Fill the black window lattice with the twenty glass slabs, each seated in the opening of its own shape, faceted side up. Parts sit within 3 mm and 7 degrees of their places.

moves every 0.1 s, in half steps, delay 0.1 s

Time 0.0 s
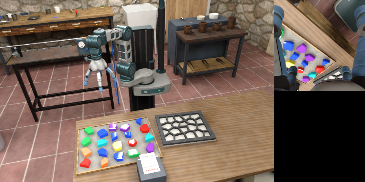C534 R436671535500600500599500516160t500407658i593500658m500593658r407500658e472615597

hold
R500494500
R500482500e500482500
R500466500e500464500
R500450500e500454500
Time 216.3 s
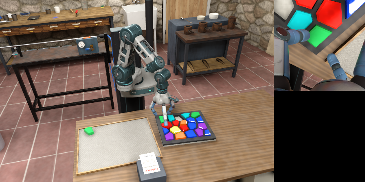C534 R530713506500600500400500490056t500462657i624500638m500537658r376500638e489597537

R403484484500486500500
R388490481500484500500
R379496479500484502500
R377498480500484502500
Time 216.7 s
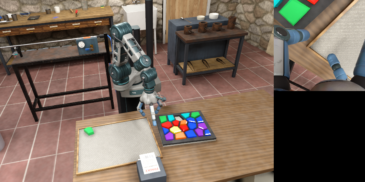C534 R512710502501600500402500481058t500462657i624500638m500538658r376500638e475595541

R377500480500484502500
R377500480500482500500
R377500478500482500500
R377500478500484502500
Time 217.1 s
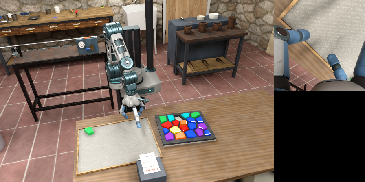C534 R483710498501600500406501467058t500462657i624500638m500538658r376500638e463595546

R379500479500484502500
R379500479500482502500
R377500478498482500500e451510496
R379500477498484500500e449512493
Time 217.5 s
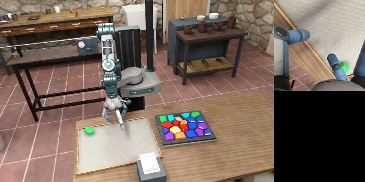C534 R457710493500600500411501455058t500462657i624500638m500538658r376500638e454596546

R379502479500484502500e451514488
R383506480500484502500
R396516481498486500500
R409524484498488500500
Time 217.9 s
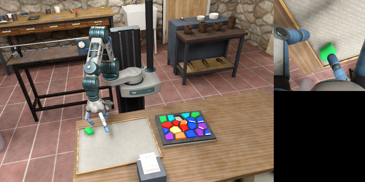C534 R432711489501600501417501445058t500462657i624500638m500538658r376500638e444599543

R433530488499490502500
R454534491499494502500
R476530496
R489524499500498500500
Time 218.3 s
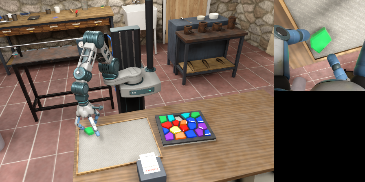C534 R419717486500600500420500440058t500462657i624500638m500538658r376500638e436603538

R498512500
hold
hold
R500514500t500505500m500495500
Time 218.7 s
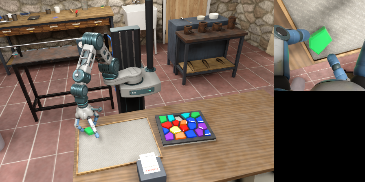C534 R418719486501600500421501439058t500462657i624500638m500538658r376500638e435605536

R500528500
R500532500m500495500
R500522500t500505500m500495500
R500512500m500495500
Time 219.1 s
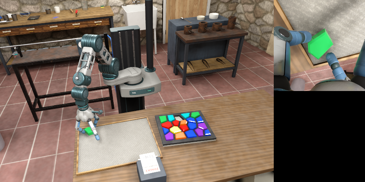C534 R418724486501600500421501439048t500466657i624500638m500533658r376500638e434607533

Rt500505500m500495500
Rt500505500m500495500
Rt500502500m500495500
Rm500498499
Rt500508496i498500501m500487494r502500501
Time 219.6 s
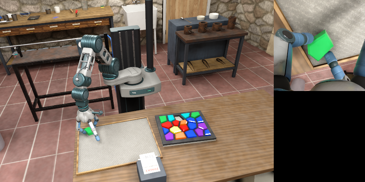C534 R418725486500600500421500439038t500471658i624500638m500528658r376500638e434607532

Rt500516493i495500504m500476488r505500504
Rt500521490i493500506m500469483r507500506
Ri493500505r507500505
R502492500i493500505r507500505
R502480500i493500505m500469483r507500505
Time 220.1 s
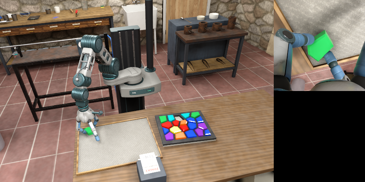C534 R418725486500600500421500439035t500473656i618500643m500527657r382500643e434607532

R511464503500492500500i493500505r507500505
R531448507500480500500i493500505r507500505
R560446509500466500500i493500504r507500504
R588458513500450502500i493500504r507500504
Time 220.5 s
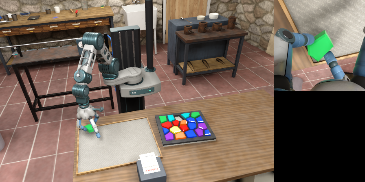C534 R421719487500600500425500434034t500473656i610500649m500527657r390500649e436604537

R607474516500438500500i492500504r508500504
R614488518500434500500
R614496518500434500500i494500503r506500503
R614498518502436500500
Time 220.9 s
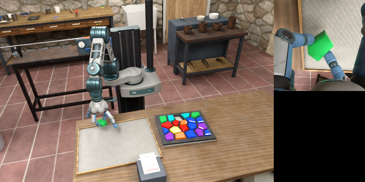C534 R442712490500600499458499409034t500473656i601500653m500527657r398500653e446599544

R614498518502434500500e535498508
R614500518502434500500
R613500521501434498500
R616500518501434498500
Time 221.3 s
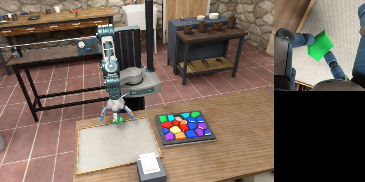C534 R462712493499600500499500400034t500473656i598500655m500527657r402500655e454597545

R614500518500434500500
R614498518500434500500
R615498520500436498500
R614500518501436498500
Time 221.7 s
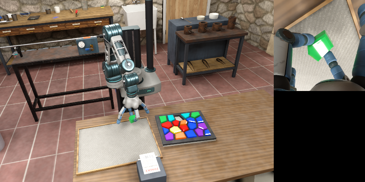C534 R489712498499600500551500414034t500473656i598500655m500527657r402500655e464597543

R614500518502434500500
R614500518500434500500
R614498518500434498500
R614498518500434498500
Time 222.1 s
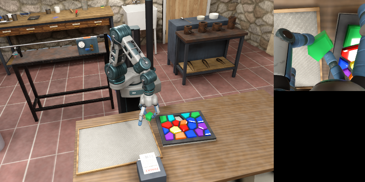C534 R514712502500600500585500447034t500473656i598500655m500527657r402500655e476598539

R614500518500434500500
R615502520500436500500
R608504518500440498500e567520489
R597510516500444498500e565524489
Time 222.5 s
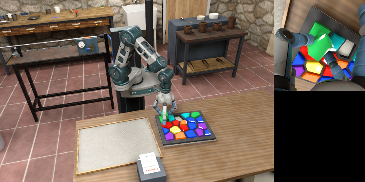C534 R535713506499600500599501487034t500473656i598500655m500527657r402500655e492601535

R580516513500452498500e561524489
R563524511500464498500e553522491
R539528507500478498500
R517528502500490498500
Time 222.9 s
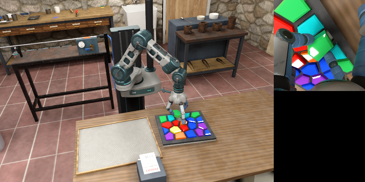C534 R555716509500600500596500528034t500473656i598500655m500527657r402500655e505606533

R504518499
R498508500
hold
hold
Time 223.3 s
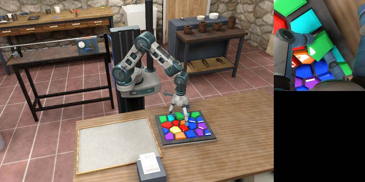C534 R558720509500600500595500533034t500473656i598500655m500527657r402500655e508608532

hold
Rt500517493i512500493r488500493
hold
Ri512500493r488500493
Ri512500492r488500492
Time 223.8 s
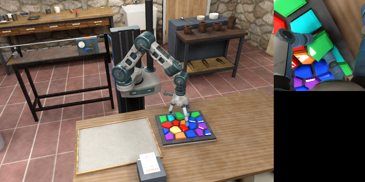C534 R557720509500600500595499532034t500473657i605500651m500526657r395500651e508608532

Rt500518492i511500492r489500492
Ri511500492r489500492
Ri510500491r489500491
Ri508500493
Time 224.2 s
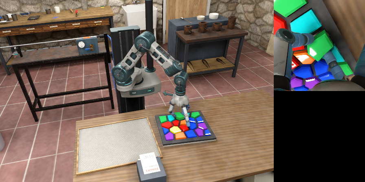C534 R557720509500600500595499532034t500473657i617500644m500526657r383500644e508608532

hold
hold
R500500500
R500502500500498502500
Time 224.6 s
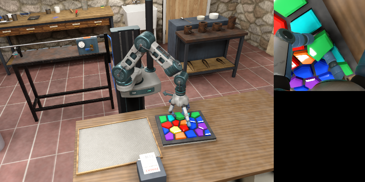C534 R557720509500600500595499532034t500473657i626500636m500526657r374500636e508608532

R502504500
R502506500
R500506500
R498506499
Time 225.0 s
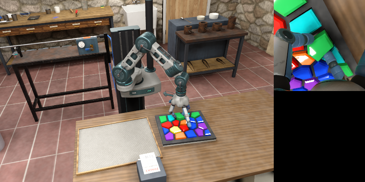C534 R558722509500600500594500533034t500473657i626500636m500526657r374500636e509608532

R500506500
R500504500
hold
hold
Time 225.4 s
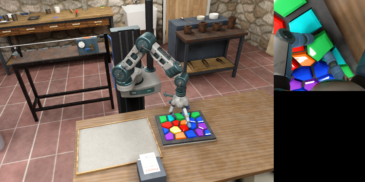C534 R558722509500600500594500533034t500473657i626500636m500526657r374500636e509609532

hold
Rt500509497m500484493
Rt500501500m500501500
Rt500498500m500502500
Rt500496500m500504500
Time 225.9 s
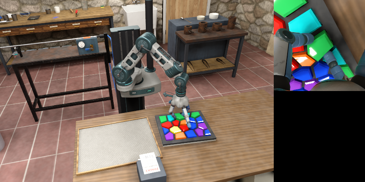C534 R558722509500600500594500533035t500472657i626500636m500527657r374500636e509609532

hold
hold
Rm500504501
Rt500496501
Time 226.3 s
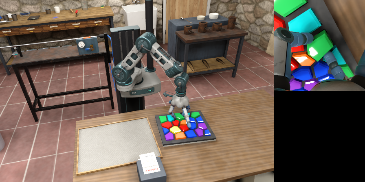C534 R558722509500600500594500533038t500471656i626500636m500528656r374500636e509609532

R498496500m500505501
R498488500
R498476500t500496500m500505501
R500468500t500499500m500502500
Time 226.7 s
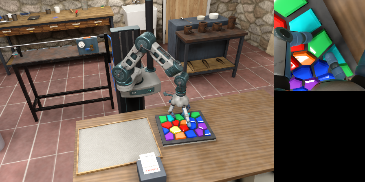C534 R557721509500600500594500533044t500468657i626500636m500531657r374500636e509608532

R502472500t500501500i499500501r501500501
R502486500
Ri499500502
Rr501500501
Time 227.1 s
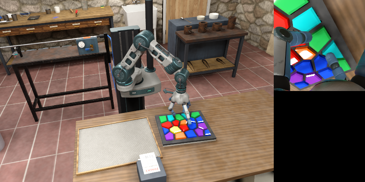C534 R558716509500600500594500533046t500468657i625500637m500533657r375500637e506606533

hold
R500496500t500493500m500507500
R498484500t500484500m500516500
R499470502t500485500
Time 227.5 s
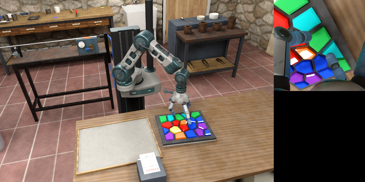C534 R558715509500600500594500533052t500464657i625500638m500536657r376500638e506606533

R493450506m500510500
R489434513
R479420522
R471416532500500500500
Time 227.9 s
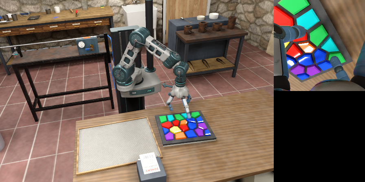C534 R556704511500600500594500533077t500452657i624500638m500548657r376500638e501602536

R466422536
R466436536
R471450532
R476462527
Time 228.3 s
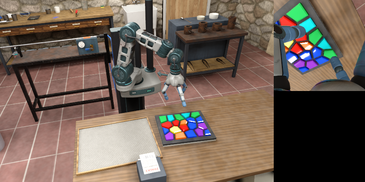C534 R549689518501600500594500533078t500452657i624500638m500548657r376500638e488597543

R482474519
R489484513
R495492505
hold
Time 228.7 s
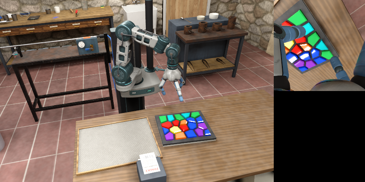C534 R546684522500600500594500533078t500452657i624500638m500548657r376500638e482595546

R500500500
hold
hold
hold
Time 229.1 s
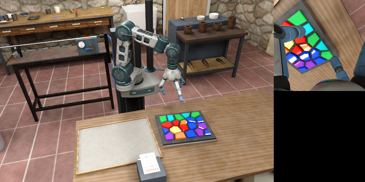C534 R546684522500600500594500533078t500452657i624500638m500548657r376500638e481595546

hold
hold
hold
hold
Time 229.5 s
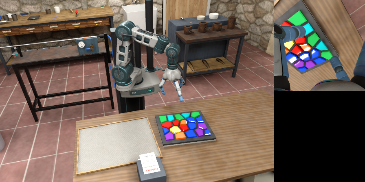C534 R546684522500600500594500533078t500452657i624500638m500548657r376500638e482595546

done
